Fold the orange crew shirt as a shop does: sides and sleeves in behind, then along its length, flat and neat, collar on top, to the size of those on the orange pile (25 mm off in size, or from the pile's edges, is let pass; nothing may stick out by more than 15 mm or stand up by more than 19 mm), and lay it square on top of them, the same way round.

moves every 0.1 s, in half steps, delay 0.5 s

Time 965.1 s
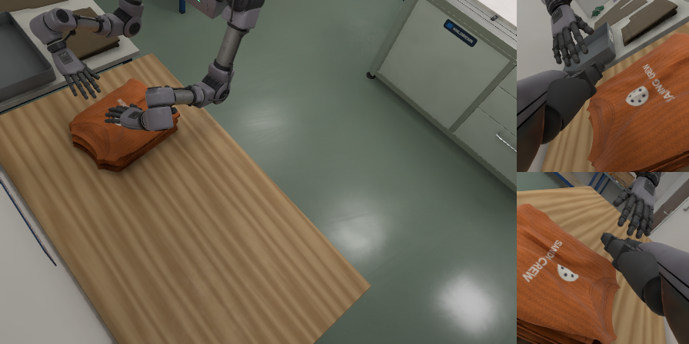C557 R380797515511599488570484430029t556604574i530643597m505653602r480645598l456622585e409779590 L435797470486599508583516447029t555396574i530359600m505347602r480356598l456378585e503779514

R490554484486518492500 L488556484504482516500
R490556484486518492500 L488556484504482514500
R490554484486518492500 L490554486504482514500
R490548486488518492500 L490548488504482514500
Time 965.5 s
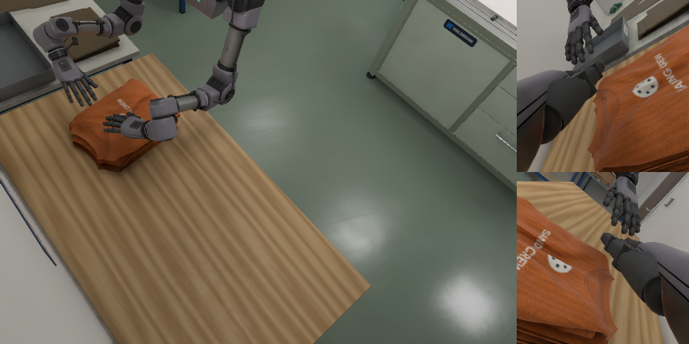C557 R378807512515597480560475424029t556604574i530643597m505653602r480645598l456622585e409780595 L433807468477597510587525457029t555396574i530359600m505347602r480356598l456378585e508780516

R492546488490516494500 L492544488504484512500
R492540488490514496500 L492538490502488510500
R494532490492512496500 L492532492502490508500
R496524494 L494526496502494506500
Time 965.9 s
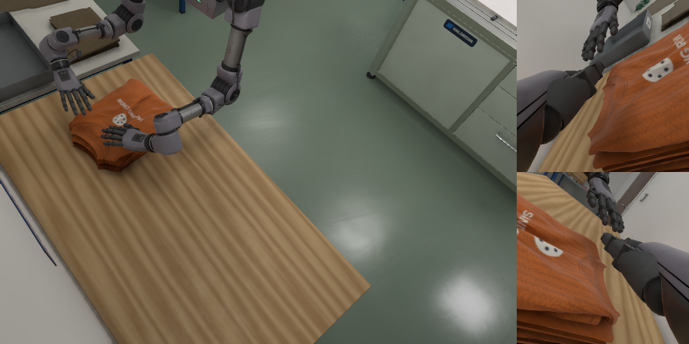C557 R376818508517593468548464420029t556604574i530643597m505653602r480645598l456622585e410781599 L430819465466593511589536471029t555396574i530359600m505347602r480356598l456378585e512781517

R498520498 L498520498
R500522498 L500522498
R502524500 L500524500
R500526502 L500526502
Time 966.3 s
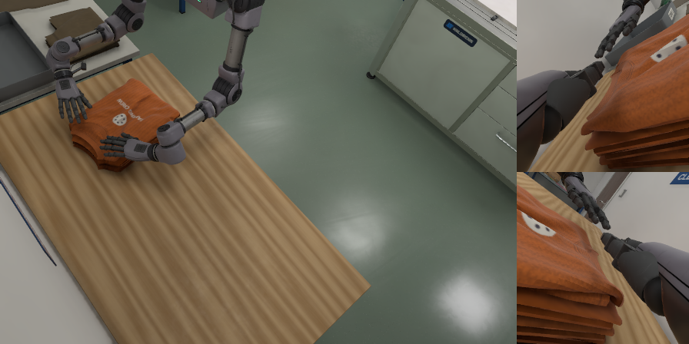C557 R374828505518590459536456418029t556604574i530643597m505653602r480645598l456622585e410781600 L428828462457590509588544481029t555396574i530359600m505347602r480356598l456378585e512781517

R500530502 L500528500
R500528500 L500528500
R500526498 L500526500
R500522500 L500522500
